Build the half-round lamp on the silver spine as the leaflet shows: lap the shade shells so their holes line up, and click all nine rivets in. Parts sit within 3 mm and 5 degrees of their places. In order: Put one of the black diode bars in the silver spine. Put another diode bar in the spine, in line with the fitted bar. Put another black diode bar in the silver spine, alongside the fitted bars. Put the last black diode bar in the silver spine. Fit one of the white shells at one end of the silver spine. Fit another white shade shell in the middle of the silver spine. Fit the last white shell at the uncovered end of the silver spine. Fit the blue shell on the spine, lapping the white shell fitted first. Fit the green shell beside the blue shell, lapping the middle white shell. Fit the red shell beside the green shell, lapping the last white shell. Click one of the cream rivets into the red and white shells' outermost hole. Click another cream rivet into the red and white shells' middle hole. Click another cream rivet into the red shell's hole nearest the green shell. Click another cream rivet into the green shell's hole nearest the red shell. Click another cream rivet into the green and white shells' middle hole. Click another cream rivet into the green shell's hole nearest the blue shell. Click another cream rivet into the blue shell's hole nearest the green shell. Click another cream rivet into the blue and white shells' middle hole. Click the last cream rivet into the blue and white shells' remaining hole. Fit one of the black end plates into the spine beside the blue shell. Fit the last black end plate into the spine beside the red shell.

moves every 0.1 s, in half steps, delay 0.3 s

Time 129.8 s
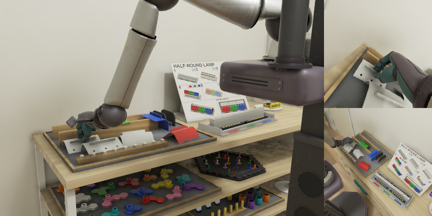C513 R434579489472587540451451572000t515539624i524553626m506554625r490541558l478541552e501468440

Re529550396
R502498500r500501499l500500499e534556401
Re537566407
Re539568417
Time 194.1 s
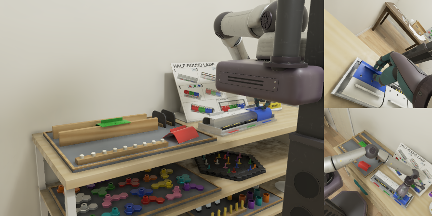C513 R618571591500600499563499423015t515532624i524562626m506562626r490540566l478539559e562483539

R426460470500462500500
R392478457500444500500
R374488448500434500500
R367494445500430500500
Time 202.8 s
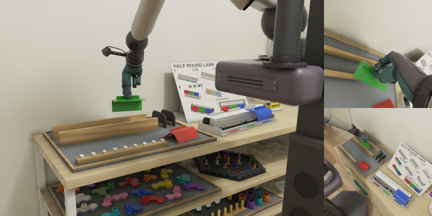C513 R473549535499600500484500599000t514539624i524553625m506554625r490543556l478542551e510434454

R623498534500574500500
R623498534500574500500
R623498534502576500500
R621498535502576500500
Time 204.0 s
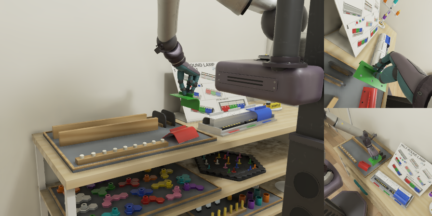C513 R531549552499600502589500546000t514539624i524553625m506554625r490543556l478542551e506442467

R623500534500574500500
R621498535500574500500
R623498534500574500500
R621498535502574500500
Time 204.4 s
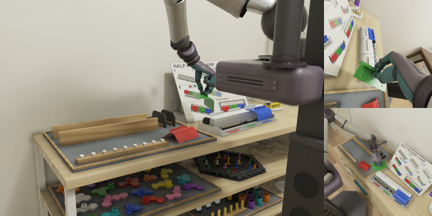C513 R550549558500600503600500506000t514539624i524553625m506554625r490543556l478542551e508446481

R621500535502576500500
R621500535502574500500
R623506534500574500500
R619518533500572500500
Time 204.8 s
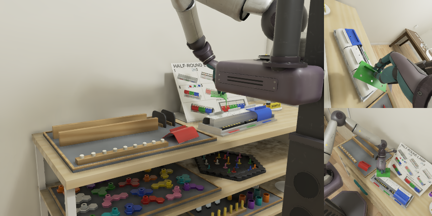C513 R567549563501600503595500470000t514539624i524553625m506554625r490543556l478542551e512450494

R600548528500560500500
R574576520500544500500
R542590511502526500500
R521582503
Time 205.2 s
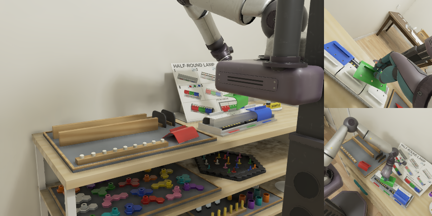C513 R586551568503600503575500434000t514539624i524553625m506554625r490543556l478542551e523456513

R508556499
R504530497
hold
hold
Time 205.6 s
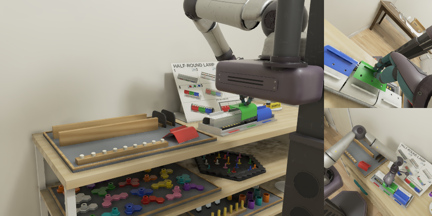C513 R593565570504600503564500423000t514539624i524553625m506554625r490543556l478542551e532468524

hold
hold
hold
hold
R500498498
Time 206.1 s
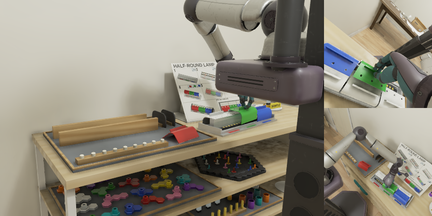C513 R593567570504600503564500423000t514539624i524553625m506554625r490543556l478542551e532469524

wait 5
R500504500498504498500
R500508502497506494500
R500510502m500495498
R502512502
R502512500
R502514498
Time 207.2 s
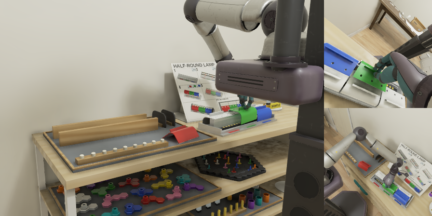C513 R593567570505600502563499422000t514539624i524553625m506554625r490543556l478542551e532470525

R500510498
R498506498
R500504498498500502500
R500504500496500503500
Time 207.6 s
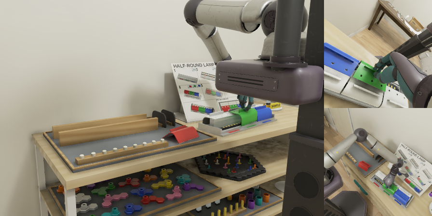C513 R593570571506600502562497422000t514539624i524553625m506554625r490543556l478542551e532472525

R504504501495500505500
R507504503495500507500
hold
hold
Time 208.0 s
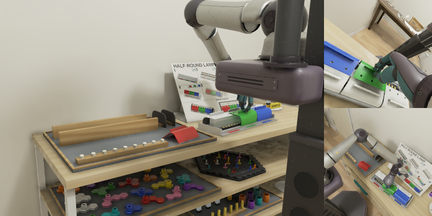C513 R593571571505600500562497422000t514539624i524553625m506554625r490543556l478542551e533473526

hold
hold
hold
Rt501506498i499497499m500497499
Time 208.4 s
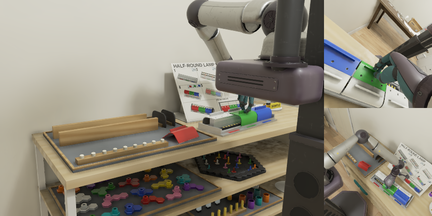C513 R594571571503600498562497422000t514539624i524553625m506554625r490543556l478542551e535473527

Rt499500500i500499500m500499500
Rt500498500i500502500m500502500
Rt500496500i500504500m500504500
Rt500494500i501509500m500508500r500499502l500499501
Rt501494500i500508500m500507500r500496503l500500503
Rt501497500i500505500m500504500r500498506l500499504
Ri499501500r500499504
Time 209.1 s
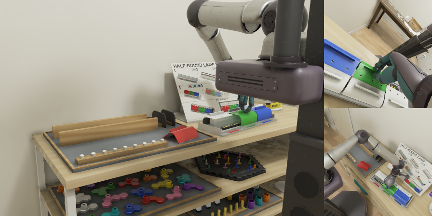C513 R594571571503600499562497422004t514536624i524555626m506556626r490543556l478542551e535473527

Rr500500503l501498504
Rr500501504
Rl501499503
Rr500500503
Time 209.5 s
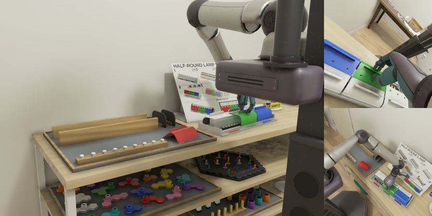C513 R594571571503600499562497422016t515531624i524562626m506562626r490540561l478541555e535473527

Rl500500502
Rr500499501
Rr500500501
R500486498
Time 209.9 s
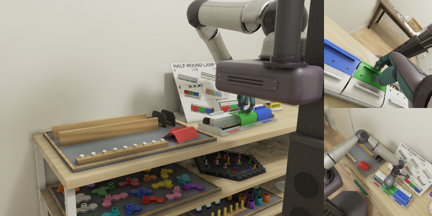C513 R594571571503600499562497422016t515531624i524562626m506562626r490540565l479539559e535473527

R500464498
R491454493500488502500
R475462484503468506500
R459478474506450509500
R448490468506438511500
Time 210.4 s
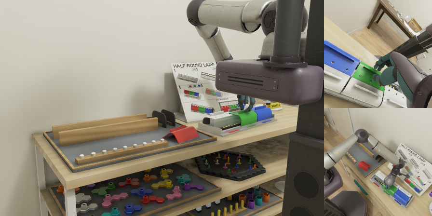C513 R593567571503600499563497422016t515531624i524562626m506562626r490540566l478539560e534470526

R443496465506432513500
R443498465506430513500
R443498465506430513500
R444498467506430513500
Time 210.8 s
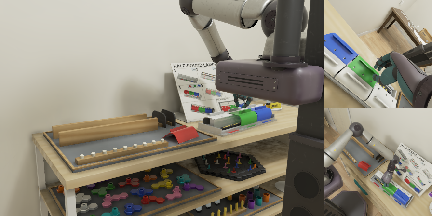C513 R586565567496600502583504445016t515531624i524562626m506562626r490540566l478539560e525461517

R442498467504430513500
R444498469502430514500
R442500469500430514500
R444500469498430514500
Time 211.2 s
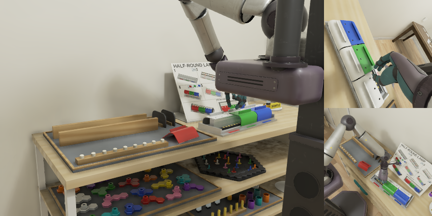C513 R576565562488599502597512481016t515531624i524562626m506562626r490540566l478539560e520451507

R442500469496430515500
R442498469494430515500
R442498471494432515500
R442498471494432515500
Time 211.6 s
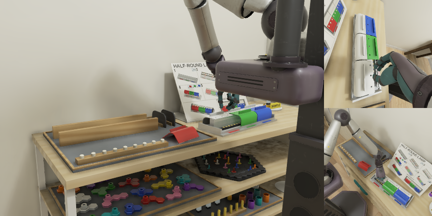C513 R567565557481598496597519515016t515531624i524562626m506562626r490540566l478539560e521444502

R442498471494430513500
R441498471492430513500
R441500471490430512500
R441500471487430510500
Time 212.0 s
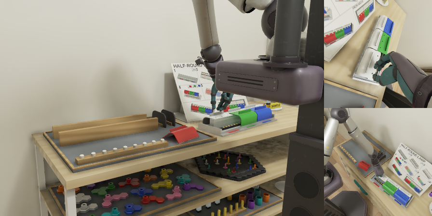C513 R556565552477596483580528553016t515531624i524562626m506562626r490540566l478539560e529432501

R441500471487430508500
R439498474487430508500
R439498472487430508500
R437498472487430506500
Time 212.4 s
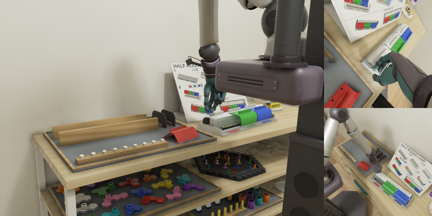C513 R546565546481593469552536578016t515531624i524562626m506562626r490540566l478539560e537427503

R439500472485432505500
R436500470484432503500
R436500470484430503500
R436500468486430500500
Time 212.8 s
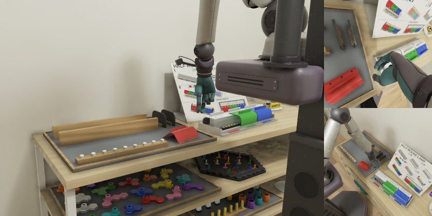C513 R537565542493590456517544588016t515531624i524562626m506562626r490540566l478539560e544425506

R436500468486430498500
R436500468485430496500
R436500468485430494500
R436500466487430494500
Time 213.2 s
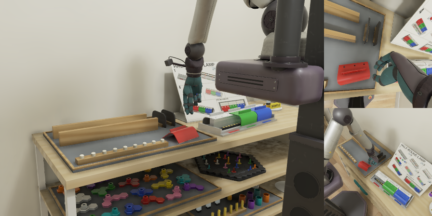C513 R528565537509586450487551585016t515531624i524562626m506562626r490540566l478539560e546425508

R438510468487434496500
R444528471487442496500
R461546474491456497500
R486558476494474499500
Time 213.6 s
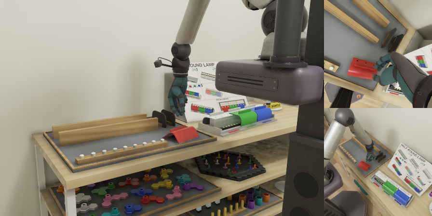C513 R518565532532581451458558570016t515531624i524562626m506562626r490540566l478539560e545428510

R503550479
R508532488500496500500
hold
hold
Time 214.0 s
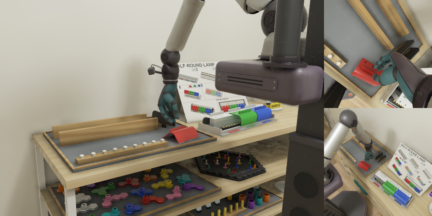C513 R513572528544578456444562555016t515531624i524562626m506562626r490540566l478539560e540435513

hold
hold
hold
hold
hold
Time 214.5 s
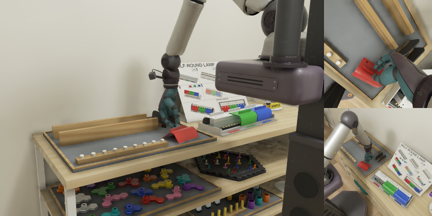C513 R513575527544578457444562555016t515531624i524562626m506562626r490540566l478539560e539437514

hold
hold
R505506495
R511514490
R514520488
R514520488
R511514490
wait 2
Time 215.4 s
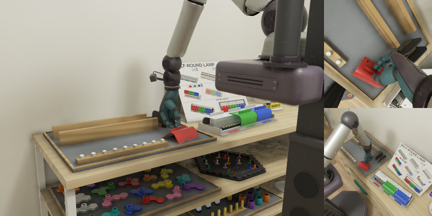C513 R515578526544578457444562555016t515531624i524562626m506562626r490540566l478539560e538439515

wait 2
Rt500504501i500494500m500494500
hold
Rt500505500i500494499m500494499
Rt500506499i500493499m500494499
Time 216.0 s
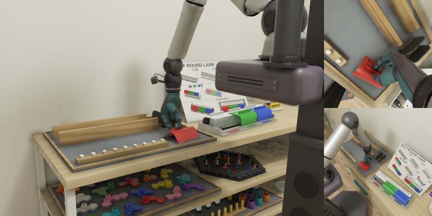C513 R515579525544578457444562555015t515531624i524562626m506562626r490540566l478539560e537439515

Rt500506500m500494500
Rt500505500
Rt500504498i499500499m500499499l500500499
Rt501510496i499498498m499498497r500500497l501500497
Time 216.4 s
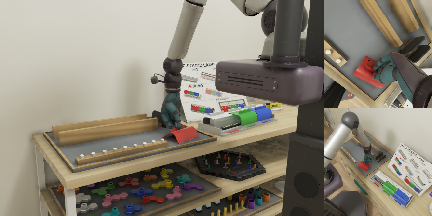C513 R515579525544578457444562555002t515537625i524554625m507554625r490540566l478539560e537439515

Rt501514494i498495498m499496496
Rt501512496m499495497r500500497
Ri498493498m500494497r500500497l501500497
Rr500500497
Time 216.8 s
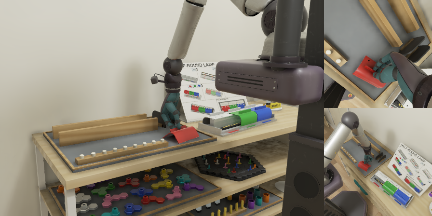C513 R515579525544578457444562555001t515538624i524554625m507554625r490540565l479539559e537439515

Rr500500497
R504486499i499495498r500500497l500500498
R504464499
R509436503502500502500r500501497l500501498
